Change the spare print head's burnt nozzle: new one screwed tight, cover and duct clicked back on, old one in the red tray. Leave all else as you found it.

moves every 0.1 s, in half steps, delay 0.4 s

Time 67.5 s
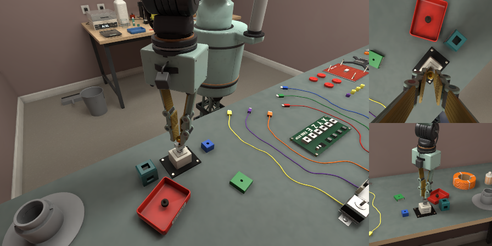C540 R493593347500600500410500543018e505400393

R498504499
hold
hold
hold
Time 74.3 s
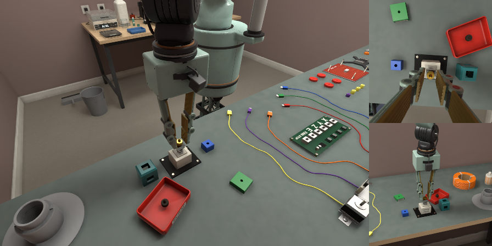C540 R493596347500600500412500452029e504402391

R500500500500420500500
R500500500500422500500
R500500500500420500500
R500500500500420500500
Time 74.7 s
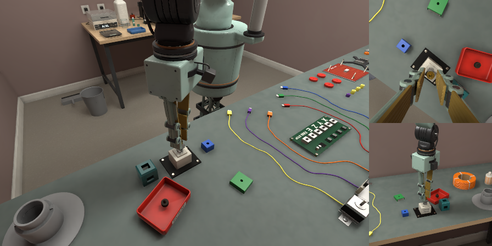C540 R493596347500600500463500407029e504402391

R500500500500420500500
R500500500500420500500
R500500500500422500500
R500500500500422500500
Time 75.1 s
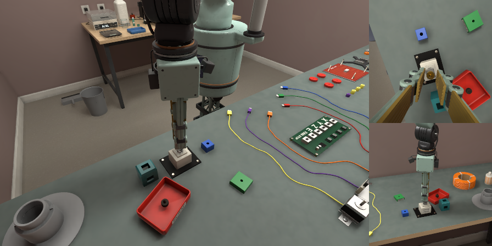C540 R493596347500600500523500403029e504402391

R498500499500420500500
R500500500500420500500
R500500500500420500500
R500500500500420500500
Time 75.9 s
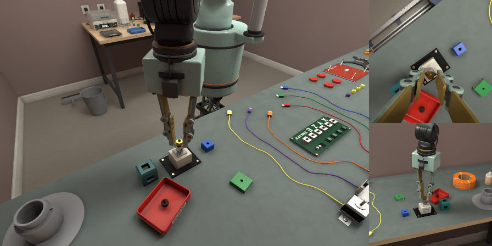C540 R493596347500600500598500481029e504403391

R500500500500420500500
R500500500500420500500
R500502500500420500500
R500500500500420500500
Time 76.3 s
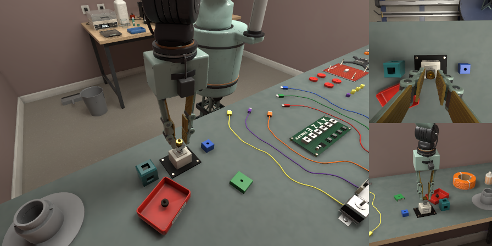C540 R493596347500600500588500548029e504403391

R500500500500422500500
R500500500500422500500
R500500500500434500500
R500498500500454500500
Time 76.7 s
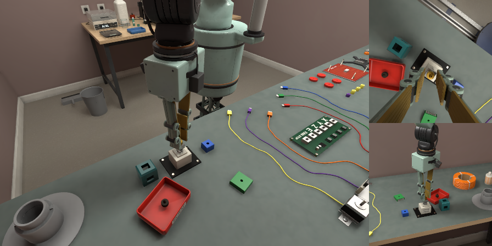C540 R493596347500600500544500590029e504403391

R500498500500474500500
hold
hold
R500500500500502500480
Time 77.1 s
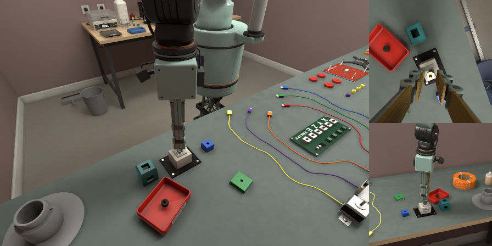C540 R493596347500600500492500600029e504403391

hold
hold
hold
hold
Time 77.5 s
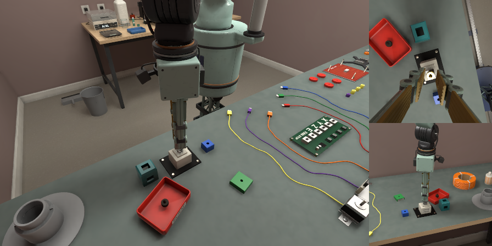C540 R493596347500600500484500599029e504402391

hold
hold
hold
R500500500500534500500
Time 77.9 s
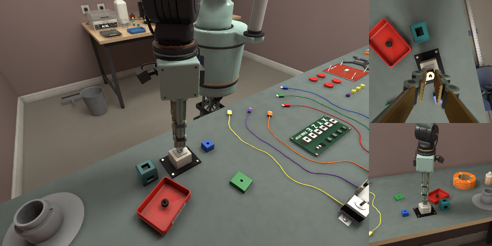C540 R493596347500600500485500599018e504402391

R500500500500566500500
R500500500500578500500
R500500500500580500500
R500500500500580500500
R500500500500578500500
R500500500500578500500
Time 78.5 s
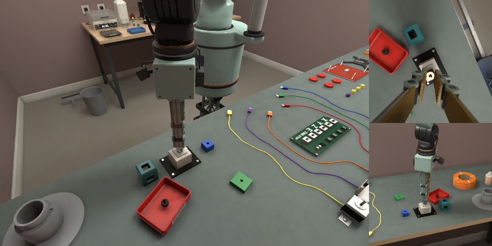C540 R493596347500600500510500600018e504402391

R500500500500580500500
R500500500500580500500
R500500500500578500500
R500500500500578500500
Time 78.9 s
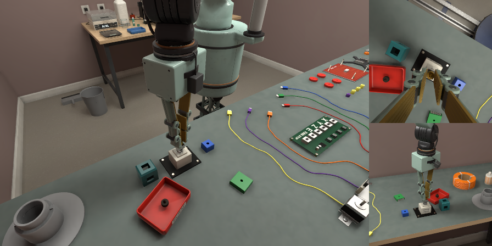C540 R493596347500600500565500576018e504402391

R500500500500580500500
R500500500500580500500
R500500500500578500500
R500500500500578500500
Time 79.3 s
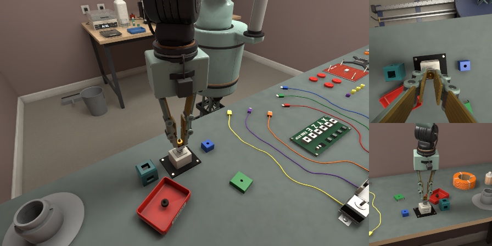C540 R493596347500600500597500525018e504402391

R500500500500580500500
R500500500500580500500
R500498500500578500500
R500498500500578500500
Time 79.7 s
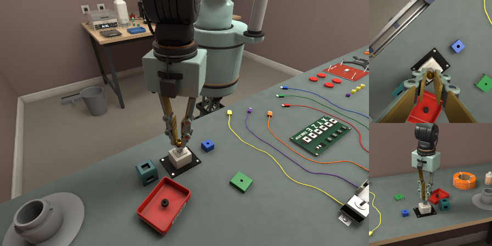C540 R493596347500600500596500472018e504403391

R500498500500580500500
R500498500500580500500
R500498500500578500500
R500498500500578500500
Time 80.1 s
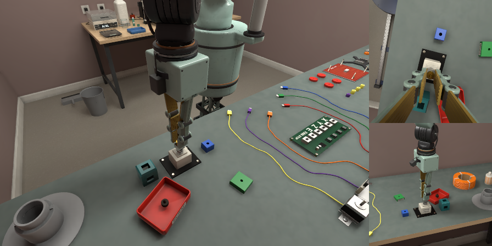C540 R493596347500600500563500423018e504403391

R500498500500580500500
R500498500500580500500
R500498500499578502500
R500498500500578500500
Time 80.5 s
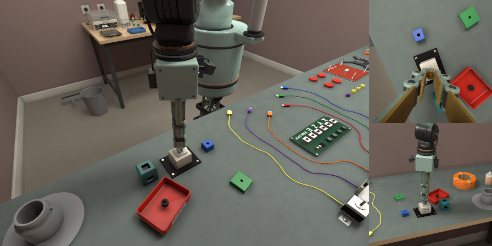C540 R493596347500600500500500400018e504403391

R500498500498580499500
R500498500497580501500
R500498500500580500500
R500498500502578501500
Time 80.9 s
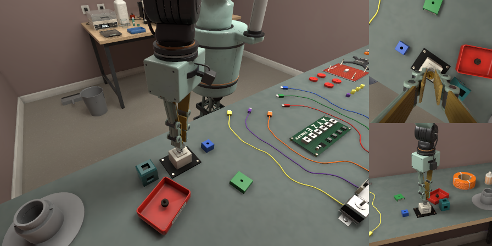C540 R493596347500600500443500418018e505403391

R500498500500578500500
R500498500498558499500
R500498500500526500500
hold
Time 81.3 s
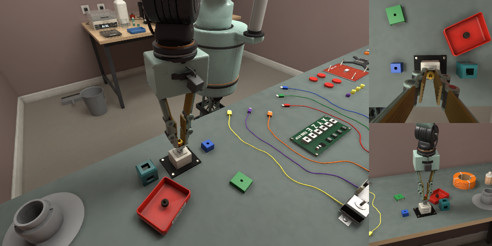C540 R493596347500600500406500466018e504403391

hold
hold
hold
hold
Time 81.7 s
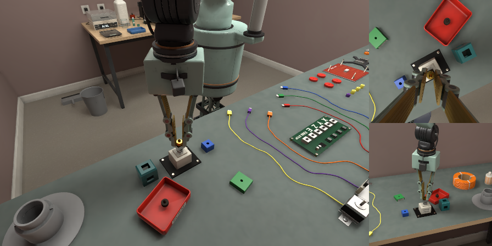C540 R493596347500600500400500506018e504403391

R500496500
hold
hold
R500496500500500500511
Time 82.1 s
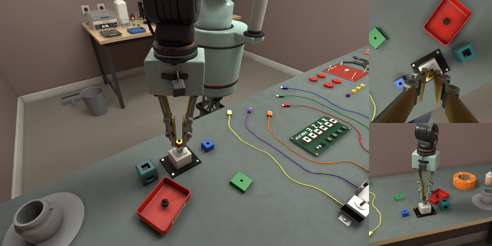C540 R493596347500600501400500506018e504403391

hold
hold
hold
hold
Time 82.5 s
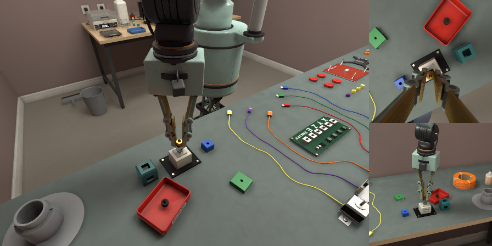C540 R493596347500600500400500506018e504403391

hold
R500502500500492500500
R500500500500462500500
R500500500500434500500
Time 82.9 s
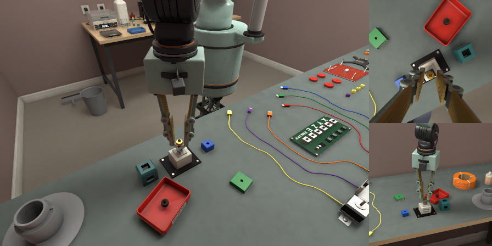C540 R493595347500600500400500506029e504402391

R500500500500422500500
R500500500500420500500
R500500500500420500500
R500500500500420500500
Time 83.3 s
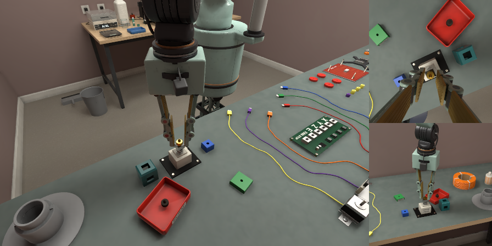C540 R493596347500600500400500494029e504402391

R500500500500420500500
R500500500500420500500
R500500500500420500500
R500500500500420500500
